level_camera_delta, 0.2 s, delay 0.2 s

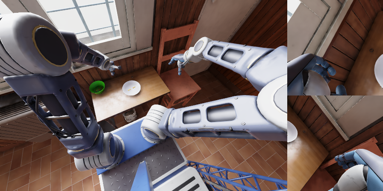R 195 429 446, 0 100 0, -42 0 91, 81, tips 13 -10 103, 18 89 104, 3 90 105, -11 90 102. L -217 516 498, 0 100 -1, 10 -1 -100, 15, tips 14 -20 89, 14 -57 90, 5 -37 61, -9 -34 54. Camera 1361, 0 86 50, 100 0 0

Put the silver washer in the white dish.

R500500500 L544557573501521500504t500503501i499496502m500500502r500500502
